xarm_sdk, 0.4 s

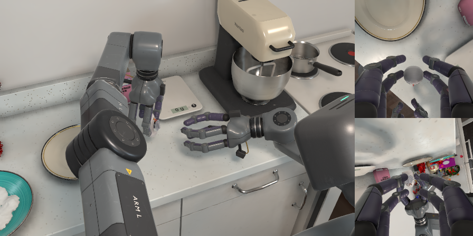R 699 -110 116, 51 82 -26, -79 56 23, 26, tips 22 -23 176, 22 22 176, -22 22 176, -22 -22 176. L 800 -9 112, 6 4 -100, 77 -64 2, 38, tips 22 29 175, 22 -28 176, -22 -34 178, -22 33 177. Camera -63 278 920, 68 -31 -66, -40 -92 2
right.set_servo_cartesian([699.0, -109.9, 115.9, 137.7, 69.6, -165.9])
right.set_gripper_position(145)
right.move_thumb(22.1, -22.6, 176.1)
right.move_index(22.1, 22.5, 175.9)
right.move_middle(-22.1, 22.5, 175.9)
right.move_ring(-22.1, -22.4, 175.9)
left.set_servo_cartesian([799.6, -9.1, 111.7, 179.1, -3.9, 50.4])
left.set_gripper_position(216)
left.move_thumb(22.1, 29.1, 175.4)
left.move_index(22.1, -28.5, 176.0)
left.move_middle(-22.1, -33.8, 177.6)
left.move_ring(-22.1, 33.1, 177.5)

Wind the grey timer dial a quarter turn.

right.set_servo_cartesian([705.7, -98.9, 112.4, 137.9, 69.5, -165.8])
right.set_gripper_position(147)
right.move_thumb(22.1, -22.8, 176.2)
right.move_index(22.1, 22.8, 176.0)
right.move_middle(-22.1, 22.8, 176.0)
right.move_ring(-22.1, -22.8, 176.0)
left.set_servo_cartesian([762.1, -20.0, 117.6, 180.2, -0.1, 57.7])
left.set_gripper_position(219)
left.move_thumb(22.1, 29.3, 175.5)
left.move_index(22.1, -29.0, 175.5)
left.move_middle(-22.1, -21.6, 174.5)
left.move_ring(-22.1, 21.1, 174.4)
